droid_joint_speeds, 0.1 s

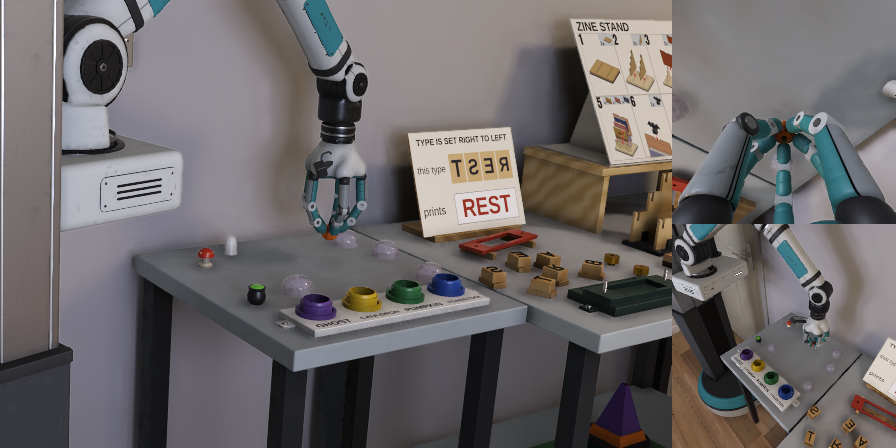R joints -3 49 87 0 43 -57, 662 36 916, 0 0 -100, 50 87 0, 22, tips 0 -18 147, 18 -6 146, 11 16 147, -12 16 147, -17 -6 146. Torso joints 766. Base. Camera -825 -1129 1427, 76 59 -26, 63 -77 8

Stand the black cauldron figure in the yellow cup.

[0.35, -0.20, 0.32, 0.00, -0.12, -0.35, 0.95, 0.000, 0.000, 0.000, 0.000, 0.000, 0.000, 0.000, 0.000, 0.000, 0.000, 0.000, 0.000, 0.000, 0.000, 0.000, 0.000, 0.000, 0.000, 0.00]
